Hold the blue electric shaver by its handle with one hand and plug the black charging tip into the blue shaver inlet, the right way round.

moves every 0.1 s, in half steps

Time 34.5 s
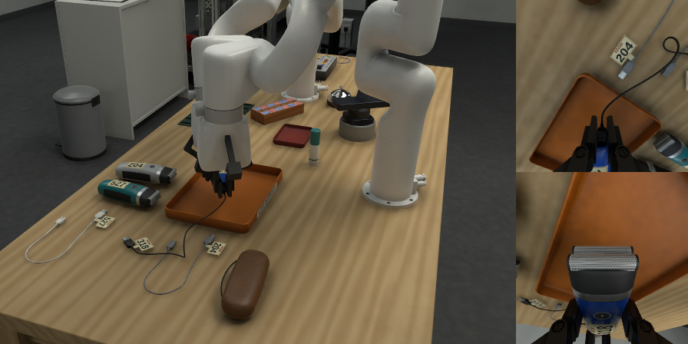C529 R483645507508594467597500524046e525553615 L487642485499600503403500475012e569521511

hold
L500500500
hold
L497500503
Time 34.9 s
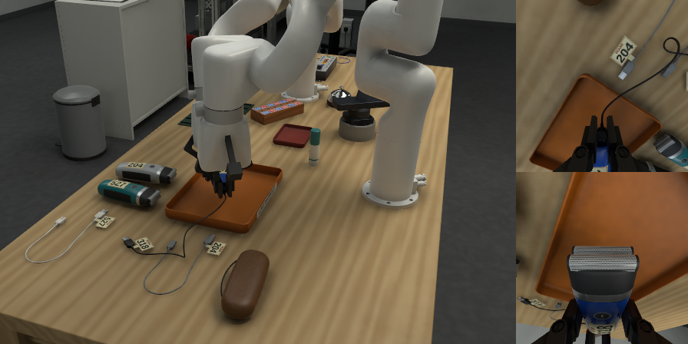C529 R483645507508594467597500524046e525553615 L487642485499600503403500475012e569521511

L494502511
L490504518
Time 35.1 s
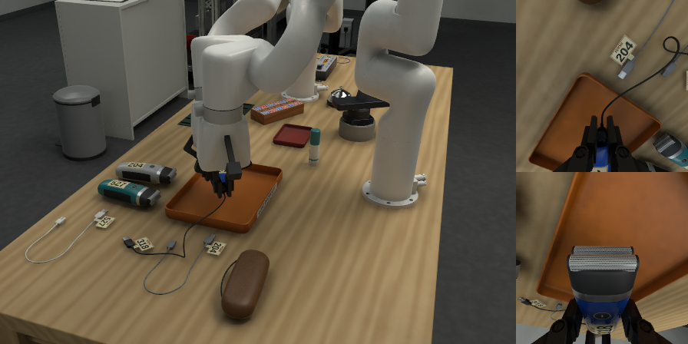C529 R483645507508594467597500523046e525553615 L486642486499600503403500474012e569521511

L490506522
L490506525
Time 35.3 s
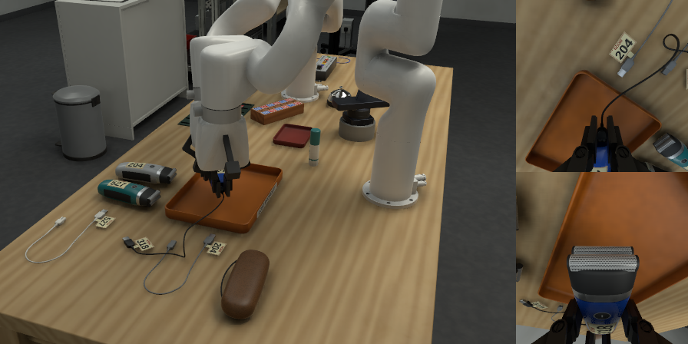C529 R482646508508594468597500523046e525553615 L486643487499600502403500474012e569521510

L491504524
L491502524
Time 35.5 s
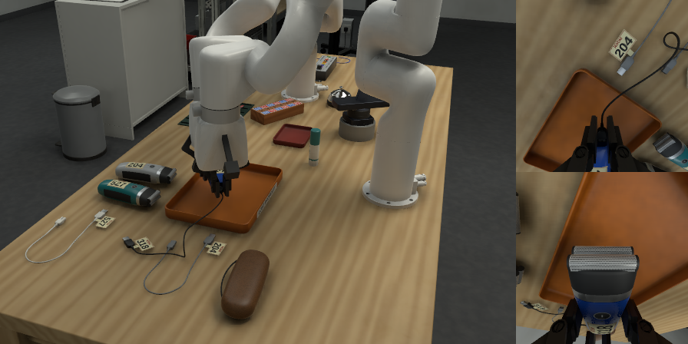C529 R482646509507594468597500523046e525553615 L485643487499600502404500474012e568522510

L494502523
hold
